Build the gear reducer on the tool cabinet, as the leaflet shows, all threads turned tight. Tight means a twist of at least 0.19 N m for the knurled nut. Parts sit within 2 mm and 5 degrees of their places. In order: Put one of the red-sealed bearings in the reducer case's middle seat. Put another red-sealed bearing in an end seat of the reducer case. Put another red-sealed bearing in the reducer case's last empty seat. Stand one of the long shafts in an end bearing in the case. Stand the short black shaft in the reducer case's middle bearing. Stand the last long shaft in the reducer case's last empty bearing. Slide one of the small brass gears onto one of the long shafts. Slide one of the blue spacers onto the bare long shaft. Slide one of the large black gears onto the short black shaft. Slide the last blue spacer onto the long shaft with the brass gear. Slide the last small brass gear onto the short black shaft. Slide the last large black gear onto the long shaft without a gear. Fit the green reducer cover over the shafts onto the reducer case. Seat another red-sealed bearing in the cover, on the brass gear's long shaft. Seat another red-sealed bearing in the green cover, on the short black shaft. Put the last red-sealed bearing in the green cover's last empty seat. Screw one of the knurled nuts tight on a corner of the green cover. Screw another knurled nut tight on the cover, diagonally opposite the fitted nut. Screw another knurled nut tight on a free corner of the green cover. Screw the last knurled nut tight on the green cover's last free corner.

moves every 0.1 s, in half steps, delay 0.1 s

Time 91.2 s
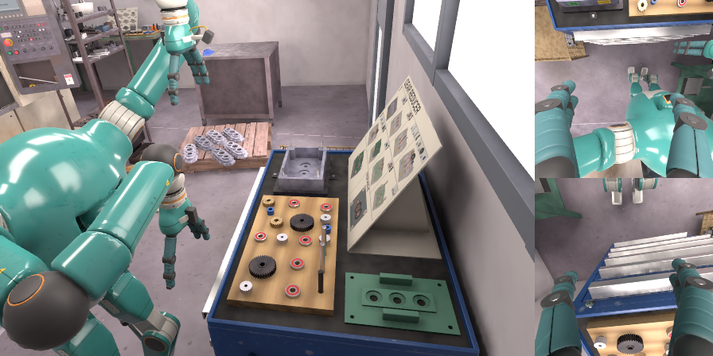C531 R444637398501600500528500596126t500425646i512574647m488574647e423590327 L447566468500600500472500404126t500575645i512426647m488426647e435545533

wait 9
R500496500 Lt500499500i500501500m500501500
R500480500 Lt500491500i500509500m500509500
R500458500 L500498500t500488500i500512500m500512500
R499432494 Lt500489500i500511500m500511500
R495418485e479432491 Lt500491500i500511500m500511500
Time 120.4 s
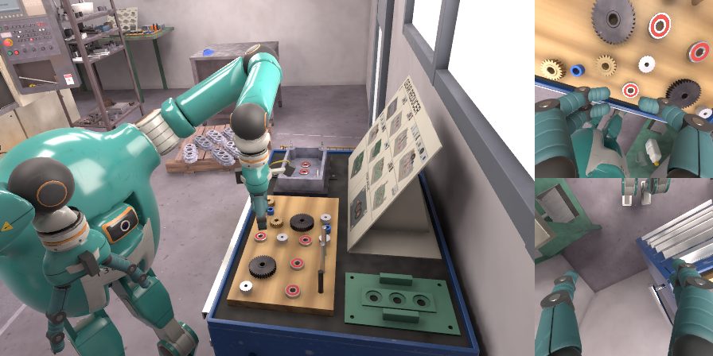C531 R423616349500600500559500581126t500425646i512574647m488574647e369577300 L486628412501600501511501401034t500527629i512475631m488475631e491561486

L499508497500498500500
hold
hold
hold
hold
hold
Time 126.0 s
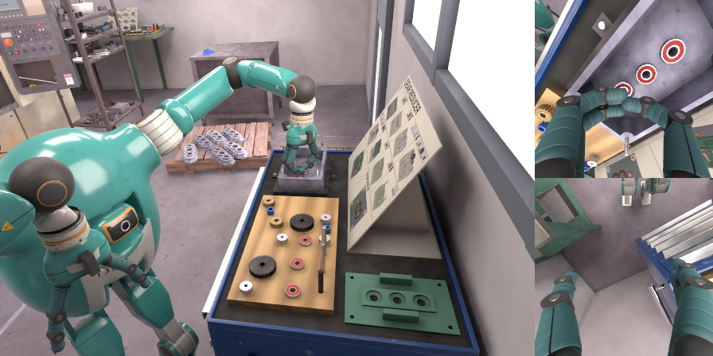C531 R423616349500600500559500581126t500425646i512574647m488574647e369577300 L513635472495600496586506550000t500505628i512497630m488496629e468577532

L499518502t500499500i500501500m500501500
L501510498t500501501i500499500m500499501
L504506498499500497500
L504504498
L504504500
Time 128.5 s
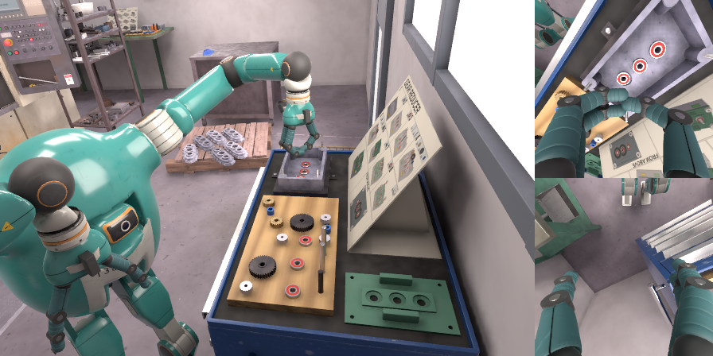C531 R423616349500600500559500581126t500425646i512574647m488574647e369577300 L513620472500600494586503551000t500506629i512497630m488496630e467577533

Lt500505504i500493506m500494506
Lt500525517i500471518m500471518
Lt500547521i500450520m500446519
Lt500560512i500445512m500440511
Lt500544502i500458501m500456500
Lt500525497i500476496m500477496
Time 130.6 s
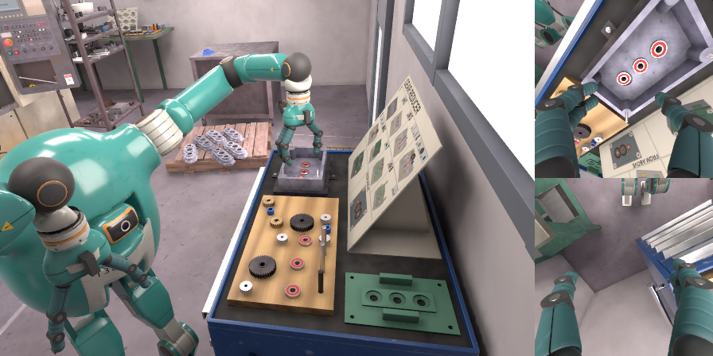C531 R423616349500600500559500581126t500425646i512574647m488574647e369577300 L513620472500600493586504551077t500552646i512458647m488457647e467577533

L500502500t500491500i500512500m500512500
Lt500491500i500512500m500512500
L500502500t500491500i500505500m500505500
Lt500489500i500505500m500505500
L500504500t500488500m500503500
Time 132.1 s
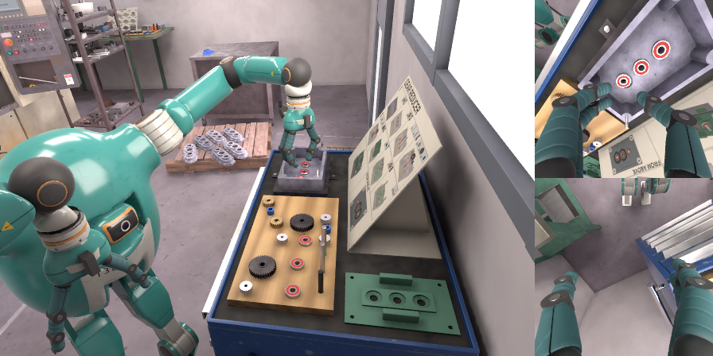C531 R423616349500600500559500581126t500425646i512574647m488574647e369577300 L513623472500600493586504551034t500526646i512475647m488476646e466577534

L500512500e501508503
L500512500
L501510498
L500512500
L500510500
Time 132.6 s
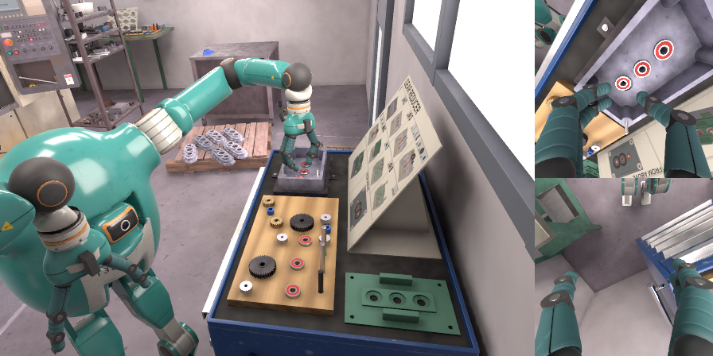C531 R423616349500600500559500581126t500425646i512574647m488574647e369577300 L514627472500600493586504551034t500526646i512475647m488475646e466578534

L500510500
L500510500
L500508500
hold
L500502500
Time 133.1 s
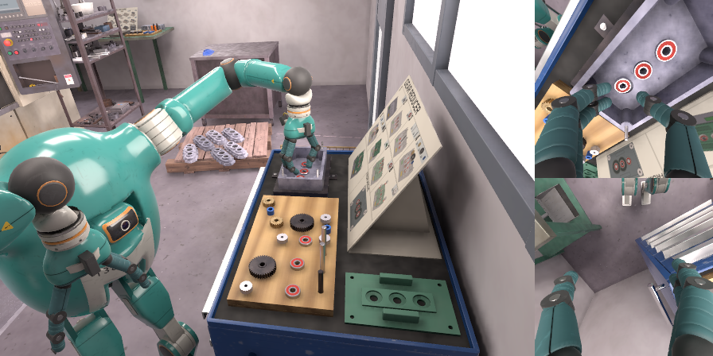C531 R423616349500600500559500581126t500425646i512574647m488574647e369577300 L514629472500600493586504551034t500526646i512475647m488475646e466578534

hold
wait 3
L498516499499500502500
L498530499
L500532500
L501526498t500495500i500505500m500504501
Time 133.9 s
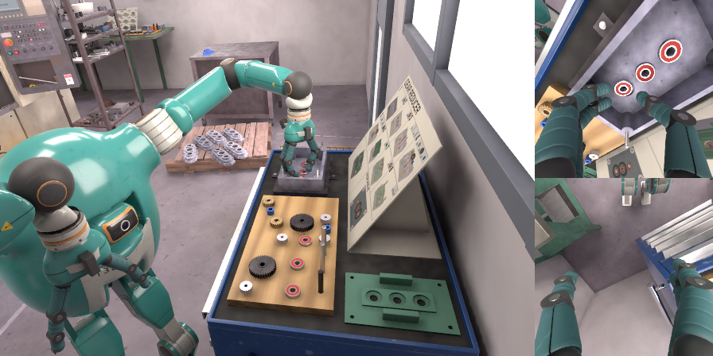C531 R423616349500600500559500581126t500425646i512574647m488574647e369577300 L513632472499600493586504551034t500526646i512475647m488475646e466578534

Lt500494500i500506500
L503504499m500505500
Lt500496499i500503499m500503499
L503502499t500499500i500501500
Li500501500m500501500
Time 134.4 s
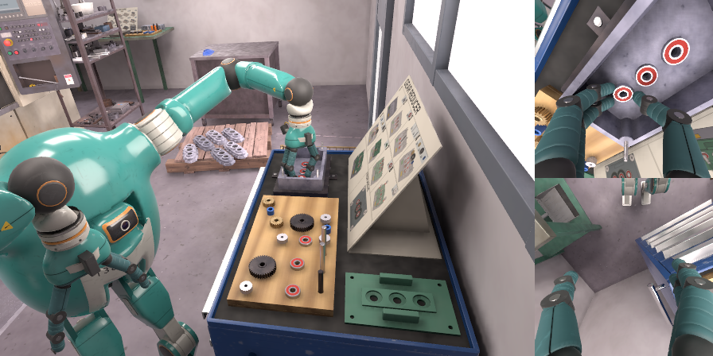C531 R423616349500600500559500581126t500425646i512574647m488574647e369577300 L514636472499600493586504551023t500521646i512480647m488480647e466578534

L504500498
hold
hold
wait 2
L501502498
L504502498
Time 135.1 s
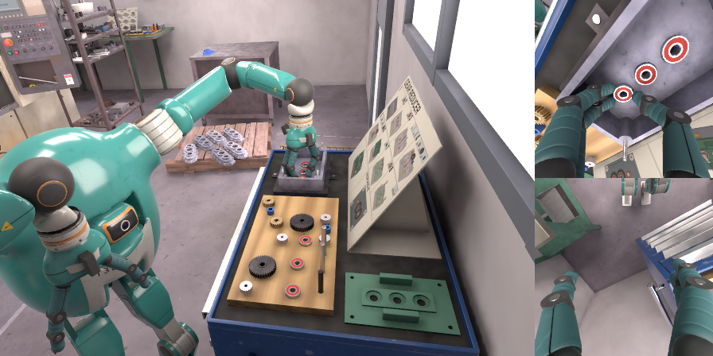C531 R423616349500600500559500581126t500425646i512574647m488574647e369577300 L514636472499600493586504551022t500520646i512481647m488481647e467578534

hold
hold
Lt500504500i500497500m500497500
Lt500505500
Lt500506500i500496500
Lt500505500i500498500
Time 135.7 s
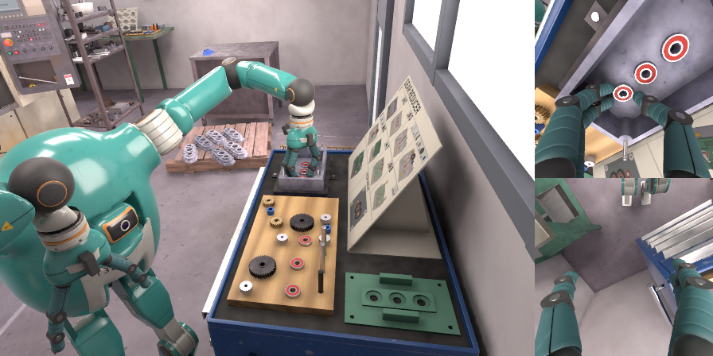C531 R423616349500600500559500581126t500425646i512574647m488574647e369577300 L515636472499600493586504551026t500522645i512478647m488478647e467578534

hold
Lt500503500i500501500
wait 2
L500490500502500501500t500501501
L499482502503500502500t500500501
L499484502505500503500t500498501
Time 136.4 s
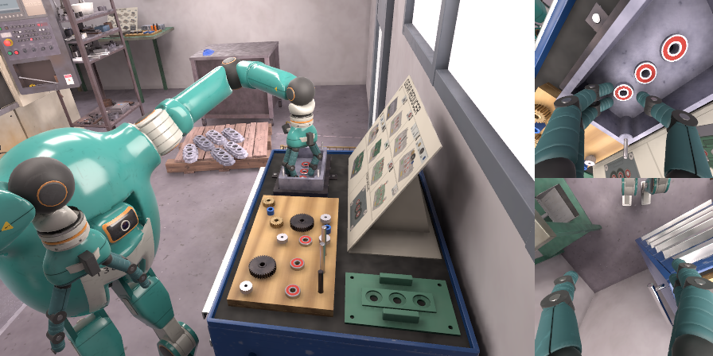C531 R423616349500600500559500581126t500425646i512574647m488574647e369577300 L515635472499600494586504551031t500526645i512478647m488478647e467578533

L501492503507500507500t500497500
hold
L500500500
hold
Lt500494500i500506500m500505500
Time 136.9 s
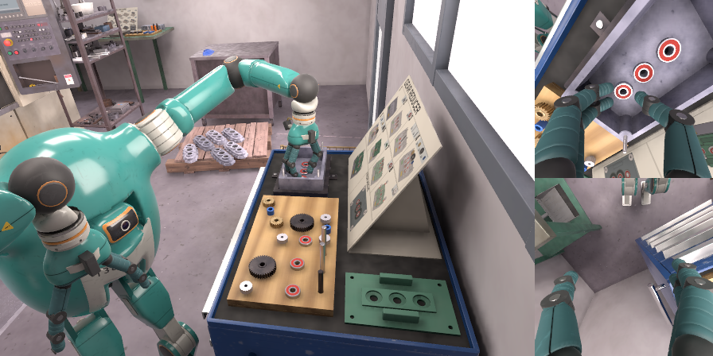C531 R423616349500600500559500581126t500425646i512574647m488574647e369577300 L515633472495600497586505551029t500524646i512478647m488478647e469576532

hold
Li500506500m500505500
Lt500494500i500506500m500506500
Lt500495500i500506500m500505500
Lt500495500i500506500m500506500
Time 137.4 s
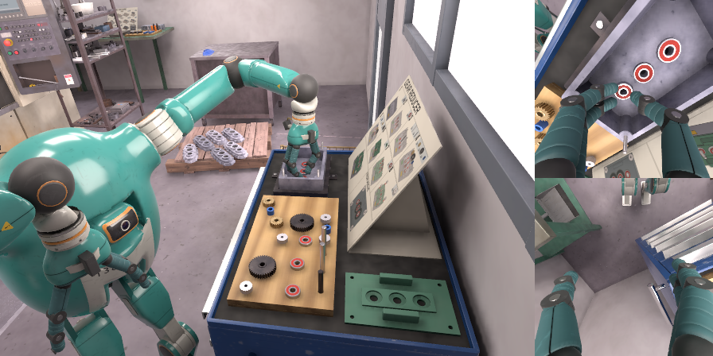C531 R423616349500600500559500581126t500425646i512574647m488574647e369577300 L515633472495600497586505551014t500516646i512485647m488484647e469576532

Lt500498499i500502499m500501499
Lt500492497i500507498m500507498
Lt500498500i500501500m500503500
Lt500494498i500506498m500505498
Lt500488495i500510496m500509496
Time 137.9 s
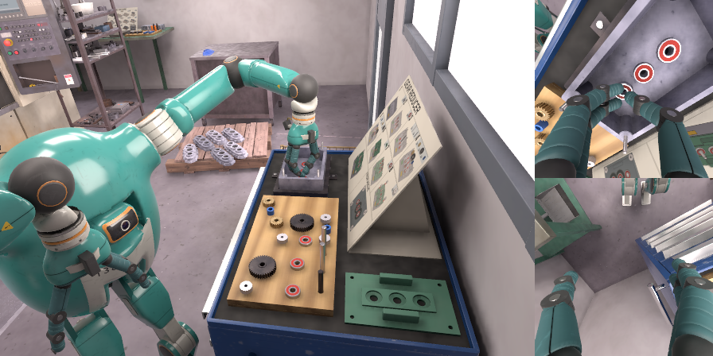C531 R423616349500600500559500581126t500425646i512574647m488574647e369577300 L514633472495600497586505551001t500510644i512491646m488490646e469576532

Lt500502501i500499501m500499501
L500504500m500497502
L501508498
L503512499
L502510501
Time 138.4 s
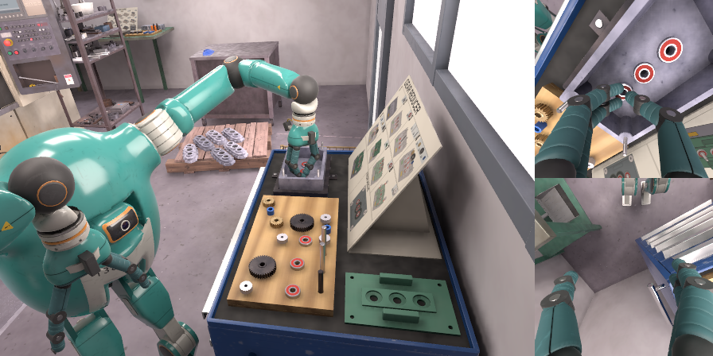C531 R423616349500600500559500581126t500425646i512574647m488574647e369577300 L515634472495600497586505551002t500511645i512491647m488491646e469576532

L500512500i500498500
L502516501
L502516501
L502516501i500497502
Lt500499500i500496502
Lt500497499i500498501m500501500
Lt500495498i500501500m500503499
L502518501
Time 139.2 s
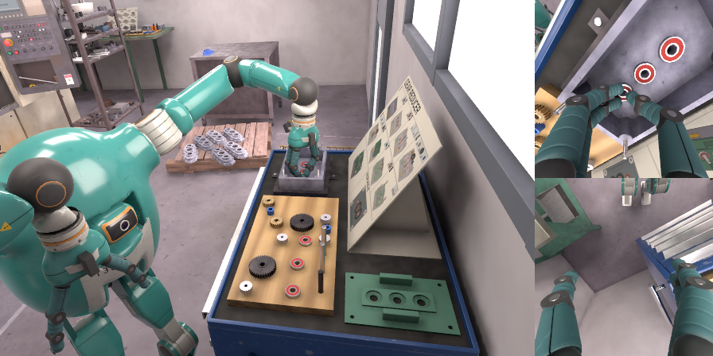C531 R423616349500600500559500581126t500425646i512574647m488574647e369577300 L515635472496600497586505551003t500511645i512492645m488491646e469576531

L500522500
L500526500
L500530500
L498530499
L498530499
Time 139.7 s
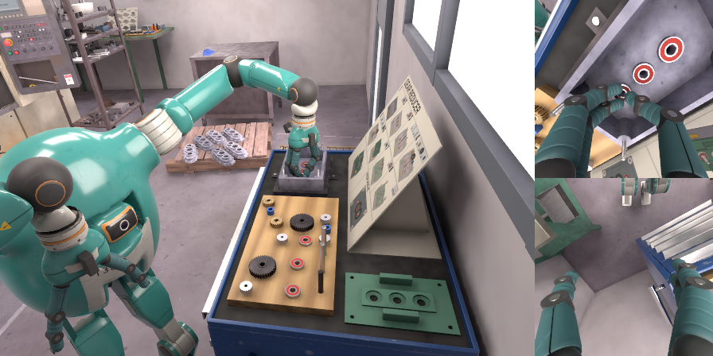C531 R423616349501600500559500581126t500425646i512574647m488574647e369577300 L515635472497600497586504552001t500509644i512490645m488493645e469576531

hold
hold
L498516499
L498502499i500503500
L498482499t500500501i500500501m500497501
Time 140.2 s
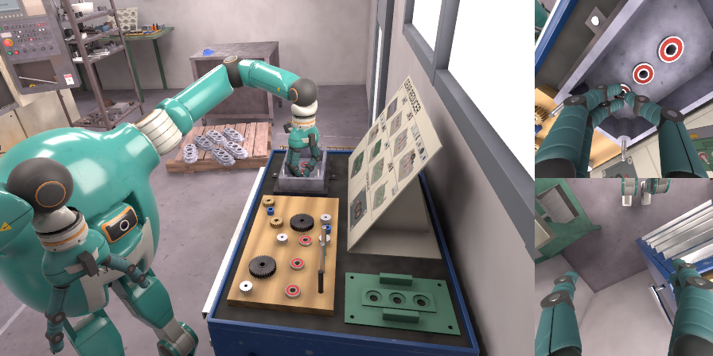C531 R423616349500600500559500581126t500425646i512574647m488574647e369577300 L515635472497600498586504552000t500509643i512490645m488493645e469576531

L496464500t500507501i500494501m500492501
L497460501t500511502i500491502m500489502
L500470500i500492501m500491501
L500484500
hold
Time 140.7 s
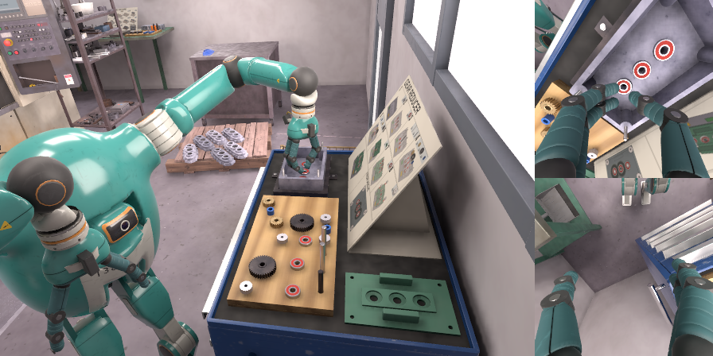C531 R423616349501600500559500581126t500425646i512574647m488574647e369577300 L515628472496600497586505551015t500517645i512485647m488484647e469576531

L500500500t500501500
hold
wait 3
L502482489
L502464475500502500500
L505462441502504501500
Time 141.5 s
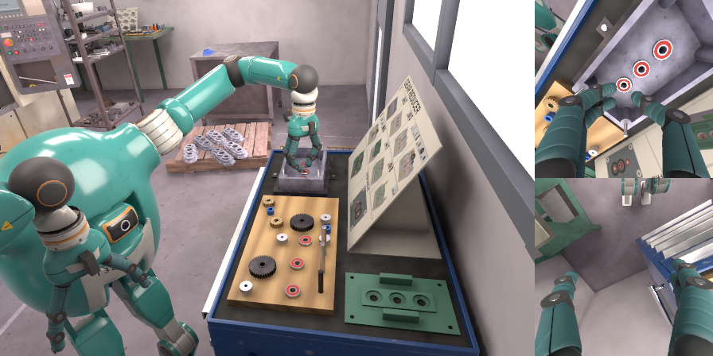C531 R423616349500600500559500581126t500425646i512574647m488574647e369577300 L515626471495600497586505551019t500519645i512482647m488482647e470575531

L507470412501506503500
L509480394501506503500
L508486391501506503500e549462417
L507488390501508503500e545466412
L508486388499508502500e541470407
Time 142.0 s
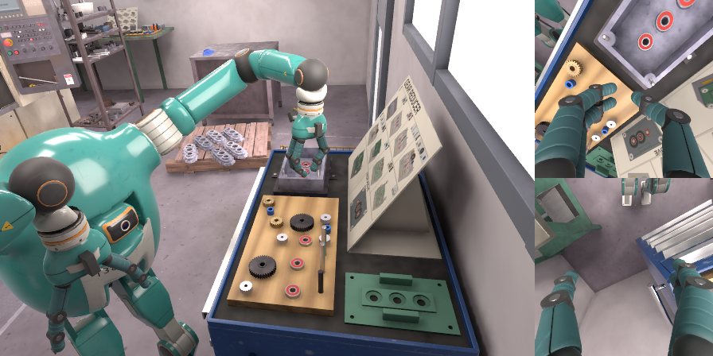C531 R423616349500600500559500581126t500425646i512574647m488574647e369577300 L516619448493600498588507547019t500519645i512482647m488482647e482567514

L510490389499506502500e536474404
L510490389499506502500
L508492391501508503500
L507488390499508502500
L507488393500506500500
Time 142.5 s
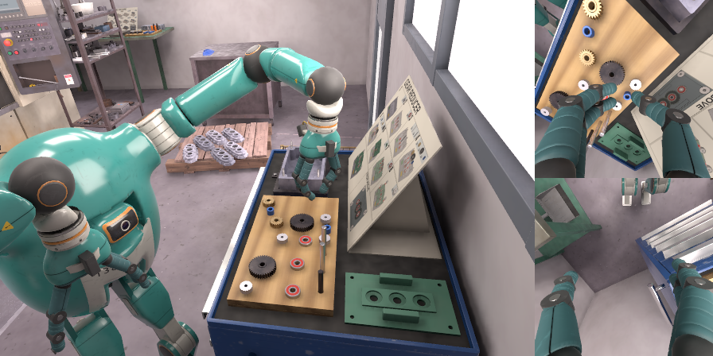C531 R423616349500600500559500581126t500425646i512574647m488574647e369577300 L518615418491600499591509541019t500519645i512482647m488482647e491561486

L507490400500506500500
L506492421499506502500
L506494447
L503498473
hold
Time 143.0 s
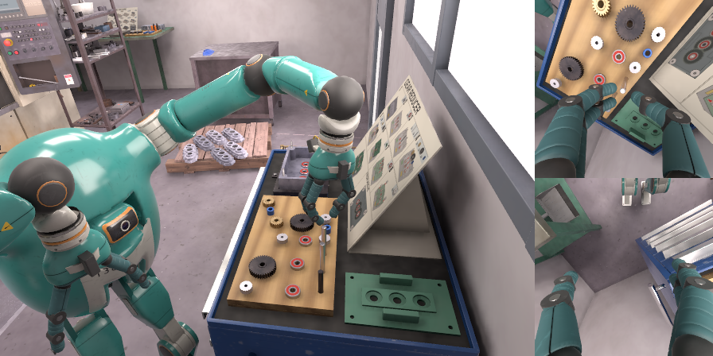C531 R423616349500600500559500581126t500425646i512574647m488574647e369577300 L520613394490599500593510536019t500519645i512482647m488482647e492561462

hold
hold
hold
hold
hold
L502518501
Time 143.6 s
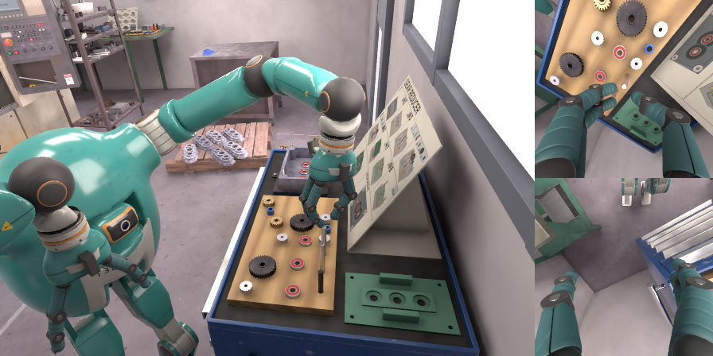C531 R423616349500600500559500581126t500425646i512574647m488574647e369577300 L520613393490599499593510536019t500519645i512482647m488482647e492561461

L502536501
L500554500
L500560500e508514505
L500560500
L500550500
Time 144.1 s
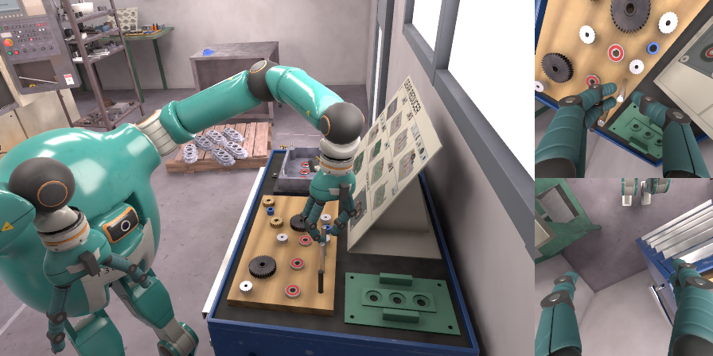C531 R423616349500600500559500581126t500425646i512574647m488574647e369577300 L520625394490599500593510536019t500519645i512482647m488482647e494564462

L500540500
L500526500
L500514500
hold
hold
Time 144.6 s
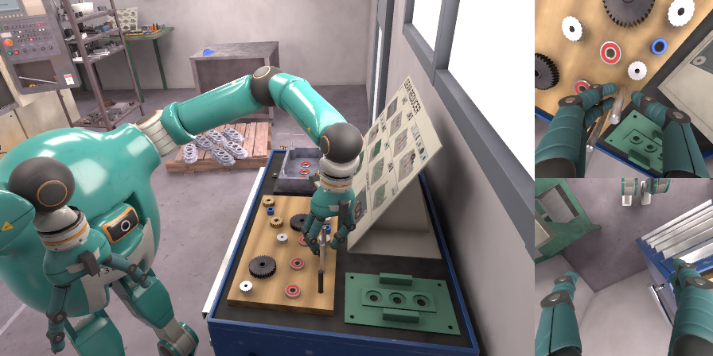C531 R423616349500600500559500581126t500425646i512574647m488574647e369577300 L520633394490599499593510536019t500519645i512482647m488482647e495568462

Lt500496500i500505500m500504500
Lt500495500m500505500
Lt500495500i500505500m500505500
Lt500495500i500506500m500505500
Lt500495500i500506500m500505500
Lt500495500i500506500m500505500
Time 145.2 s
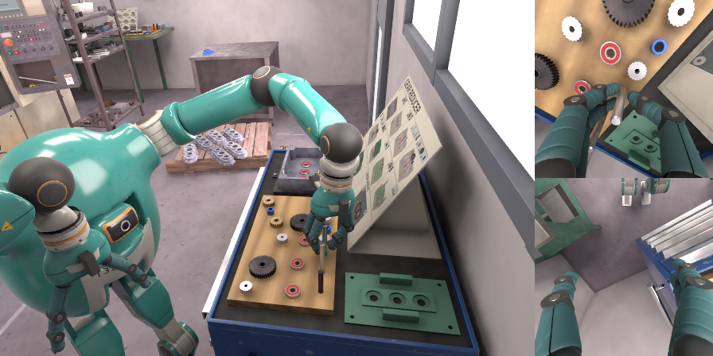C531 R423616349500600500559500581126t500425646i512574647m488574647e369577300 L520632394490599499593510536007t500513645i512488647m488488647e495568462

Lt500495500i500501499m500505500
Lt500501500m500505500
Lt500498499i500504498m500501499
Lt500496498i500508498m500502499
Lt500494497m500502498
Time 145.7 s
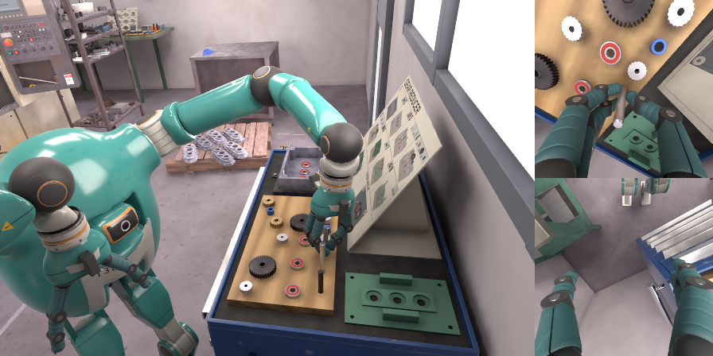C531 R423616349500600500559500581126t500425646i512574647m488574647e369577300 L520632394490599499593510536001t500510646i512490647m488494646e495568462

hold
hold
L500480500t500497499i500505498
L498458503t500498500i500504499m500499501
L499440521i500502499
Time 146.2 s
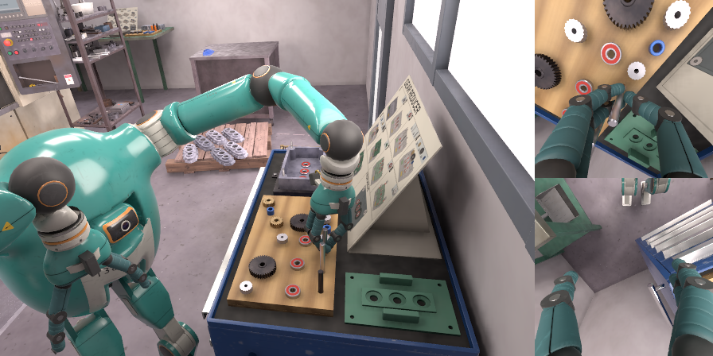C531 R423616349500600500559500581126t500425646i512574647m488574647e369577300 L520630394490599500593510536000t500508644i512494646m488495645e495567462

L498438547500502500500
L499458575t500498499i500502499m500501500
L500480595t500497499i500503499
L499494604m500502499
L499496604500502500500t500496499i500503499
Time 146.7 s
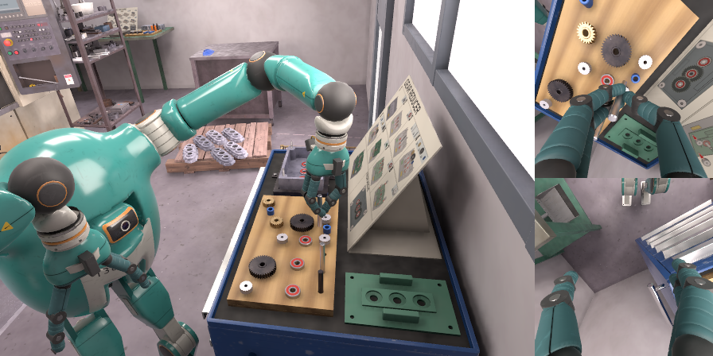C531 R423616349500600500559500581126t500425646i512574647m488574647e369577300 L520619412490599499593510535000t500507645i512495646m488494646e493562477

L500496603t500498499i500502499
L499496602e473504585
L499496602m500501500
L500496603
L499498604502502501500
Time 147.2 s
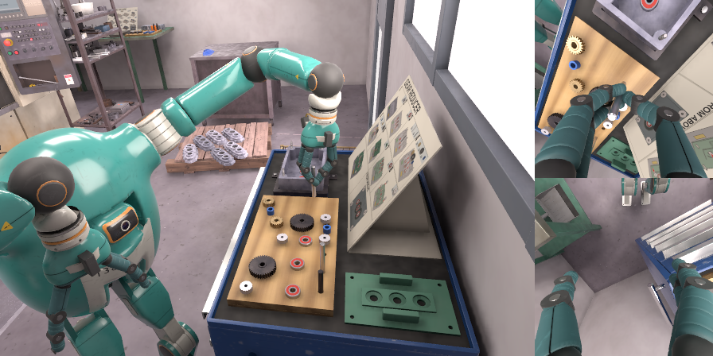C531 R423616349501600500559500581126t500425646i512574647m488574647e369577300 L520618440490600499593510535000t500506644i512495646m488495646e487564502

L499498602
L500498603501502498500
L500498603
L500498603
L499504602
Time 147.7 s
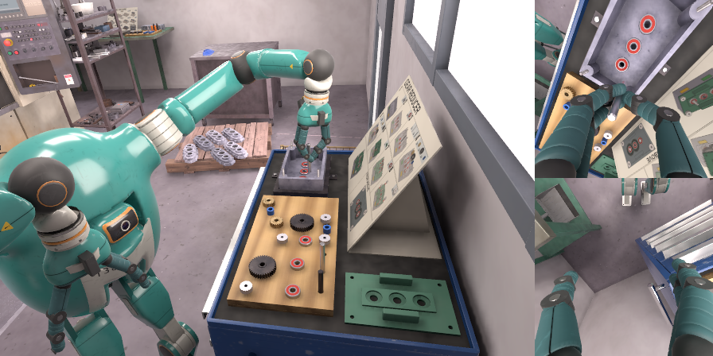C531 R423616349500600500559500581126t500425646i512574647m488574647e369577300 L520617468491600499594509533000t500506644i512495646m488494646e477571522

L499516594502502501500
L499526583
L501534553e476522525
L501534524
L500520507
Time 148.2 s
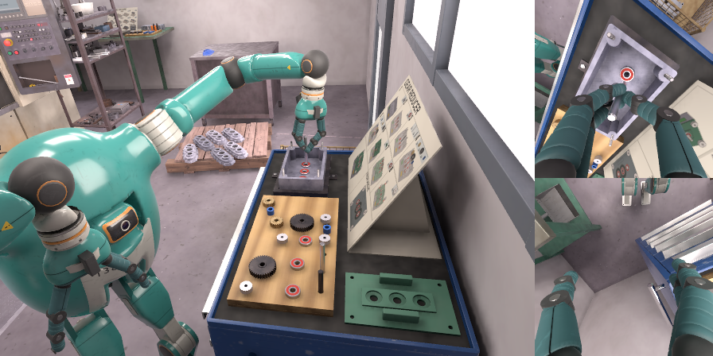C531 R423616349500600500559500581126t500425646i512574647m488574647e369577300 L520623489490599500594510533000t500506644i512495646m488494646e467577533

hold
hold
hold
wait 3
L500512504
L498522511
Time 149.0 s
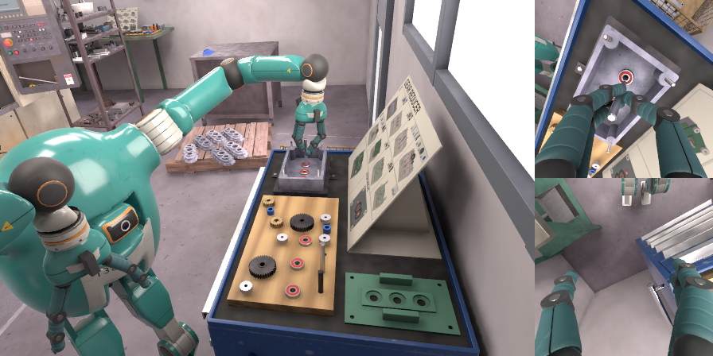C531 R423616349500600500559500581126t500425646i512574647m488574647e369577300 L520625489490600500594509533000t500506644i512495646m488494646e466578534

L499524509
L500520504t500499500i500501500
L500512500
hold
hold
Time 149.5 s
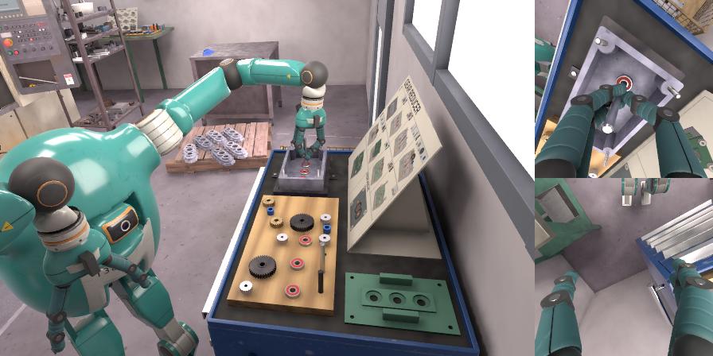C531 R423616349500600500559500581126t500425646i512574647m488574647e369577300 L520630491490599500594509533000t500506644i512496646m488495646e465579535

L500488500
L499478497
L500474493
L501480491
L502488494
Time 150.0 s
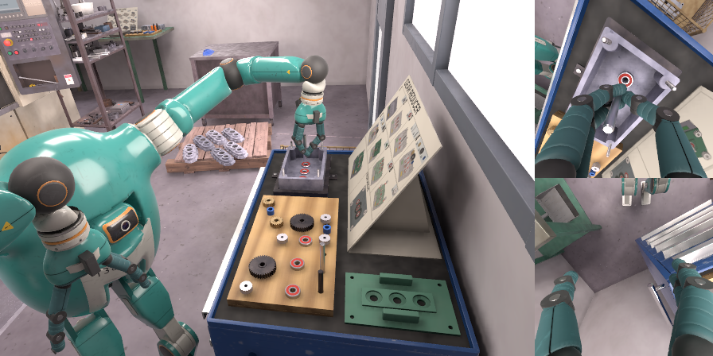C531 R423616349500600500559500581126t500425646i512574647m488574647e369577300 L520626490490599500594509533000t500506644i512496646m488495646e466578535

hold
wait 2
Lt500498499i500502499
Lm500502499
Lt500497499i500503499
hold
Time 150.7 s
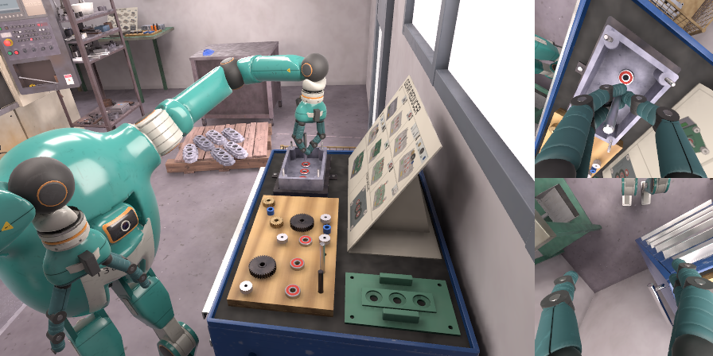C531 R423616349500600500559500581126t500425646i512574647m488574647e369577300 L520625489490599500594509533000t500506644i512496646m488495646e466578534

hold
L498512511t500497499
L497522519m500502499
L499524516
L498518506i500503499
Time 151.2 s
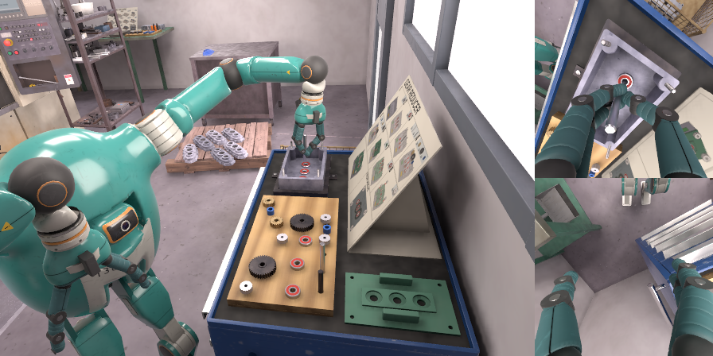C531 R423616349500600500559500581126t500425646i512574647m488574647e369577300 L520627491490599500594509533000t500505644i512496646m488495646e465579535

L500512500
hold
Lt500498499i500502499
Lt500499500i500501500m500501500
hold
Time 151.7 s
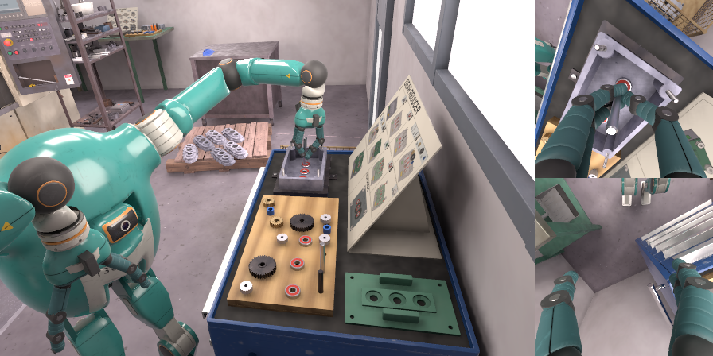C531 R423616349500600500559500581126t500425646i512574647m488574647e369577300 L520630492490600500594509533000t500505644i512497646m488496645e464579536

hold
L499506497t500498499i500502499
L499512497
L499514497
L499512497i500501500
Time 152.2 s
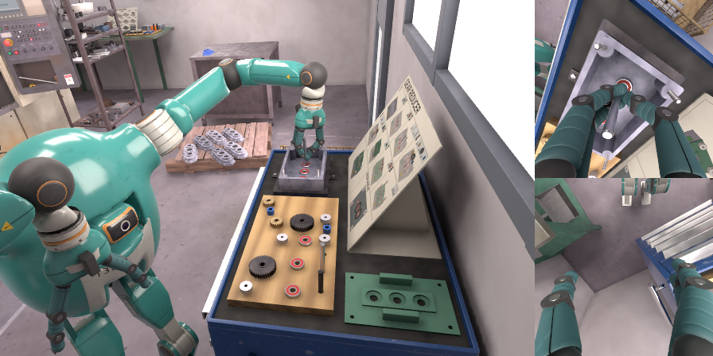C531 R423616349500600500559500581126t500425646i512574647m488574647e369577300 L519631492490599500594509533000t500505645i512497646m488495646e464579536

L500508500t500502500i500498500m500498500
L500504500t500508501i500491501m500492501
Lt500512501i500487501m500488501
Lt500511501i500487501m500488501
Li500489500m500490500
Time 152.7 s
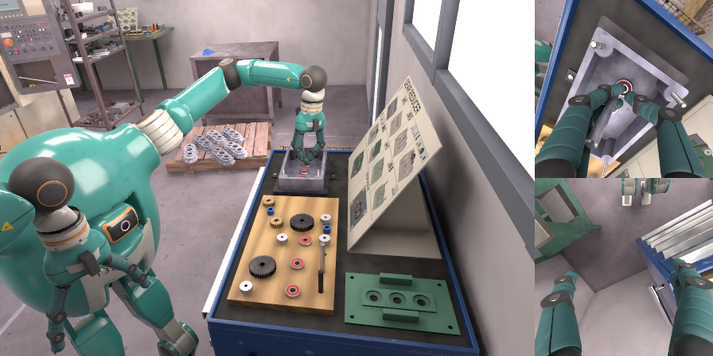C531 R423616349500600500559500581126t500425646i512574647m488574647e369577300 L519633492490599500594509533004t500511645i512491646m488490646e464579536

Li500492500m500493500
hold
hold
Li500499500
Li500501500m500501500
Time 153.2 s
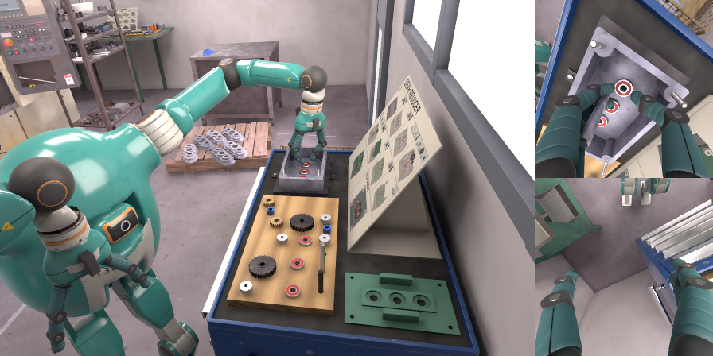C531 R423616349500600500559500581126t500425646i512574647m488574647e369577300 L519633492490599500594509533022t500518646i512479647m488479647e464579536

Lm500502500
Li500502500m500503500
Li500502500
Li500502500m500503500
Li500502500
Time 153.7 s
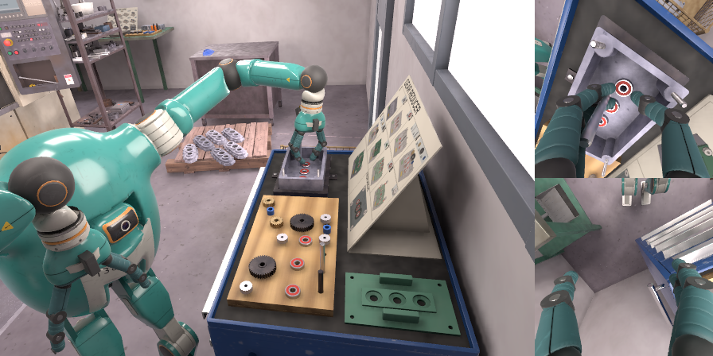C531 R423616349500600500559500581126t500425646i512574647m488574647e369577300 L519633492490599500594509533020t500518646i512481647m488481647e464579536

Li500502500m500502500
Lm500502500
hold
hold
hold
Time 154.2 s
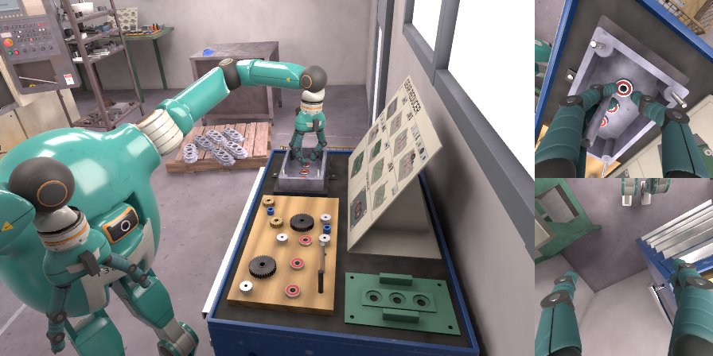C531 R423616349500600500559500581126t500425646i512574647m488574647e369577300 L519633492490600500594509533017t500518646i512484646m488484647e464579536

L500490500500502500500
L500482500500508500500
L501486498498518499500
L502496497498528499500m500499500
L500500496500532500500
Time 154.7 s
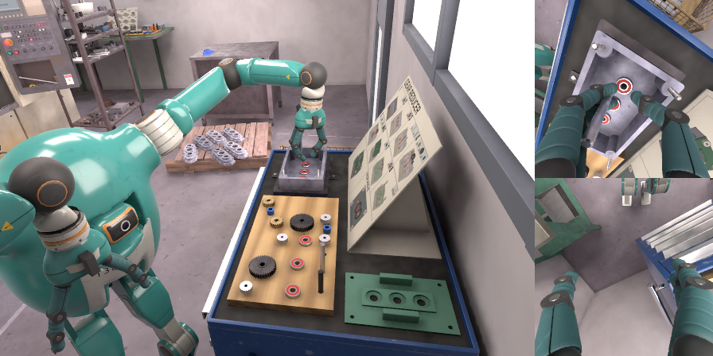C531 R423616349500600500559500581126t500425646i512574647m488574647e369577300 L519630491490600500596509526017t500518646i512484646m488484647e464579536

L500500496500534500500
L502500497498536499500
L502500497498536499500i500499501e503506499
L500500496500536500500
L500498496500536500500i500499500
